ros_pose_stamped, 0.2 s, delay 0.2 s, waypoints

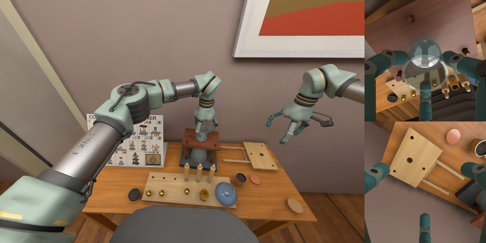R 527 -430 267, 0 1 -100, -1 100 1, 105, tips 0 -61 146, 53 30 147, -53 30 147. L 560 -79 233, 1 0 -100, 2 -100 0, 51, tips 0 34 146, 30 -17 146, -28 -16 146. Base. Camera 113 0 645, 78 3 -62, 4 -100 0
right_pose: {position: {x: 0.5268, y: -0.4296, z: 0.2671}, orientation: {x: -0.005, y: 1.000, z: 0.003, w: 0.000}}
right_gripper: {position: 0.1049}
right_thumb: {thumb_x: 0.0000, thumb_y: -0.0605, thumb_z: 0.1464}
right_index: {index_x: 0.0526, index_y: 0.0300, index_z: 0.1467}
right_middle: {middle_x: -0.0525, middle_y: 0.0298, middle_z: 0.1469}
left_pose: {position: {x: 0.5601, y: -0.0793, z: 0.2333}, orientation: {x: 1.000, y: 0.009, z: 0.003, w: 0.001}}
left_gripper: {position: 0.0514}
left_thumb: {thumb_x: 0.0000, thumb_y: 0.0340, thumb_z: 0.1460}
left_index: {index_x: 0.0296, index_y: -0.0174, index_z: 0.1459}
left_middle: {middle_x: -0.0285, middle_y: -0.0161, middle_z: 0.1456}
base: {forward: 0.0000, left: 0.0000, turn_left: 0.000}

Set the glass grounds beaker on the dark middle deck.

right_pose: {position: {x: 0.5268, y: -0.4290, z: 0.2673}, orientation: {x: 0.000, y: 1.000, z: -0.001, w: 0.000}}
right_gripper: {position: 0.1061}
right_thumb: {thumb_x: 0.0000, thumb_y: -0.0612, thumb_z: 0.1464}
right_index: {index_x: 0.0533, index_y: 0.0296, index_z: 0.1464}
right_middle: {middle_x: -0.0530, middle_y: 0.0293, middle_z: 0.1469}
left_pose: {position: {x: 0.5581, y: -0.0793, z: 0.2173}, orientation: {x: 1.000, y: 0.009, z: 0.000, w: -0.001}}
left_gripper: {position: 0.0374}
left_thumb: {thumb_x: 0.0000, thumb_y: 0.0187, thumb_z: 0.1410}
left_index: {index_x: 0.0099, index_y: -0.0054, index_z: 0.1380}
left_middle: {middle_x: -0.0105, middle_y: -0.0061, middle_z: 0.1386}
base: {forward: 0.0006, left: -0.0001, turn_left: 0.000}
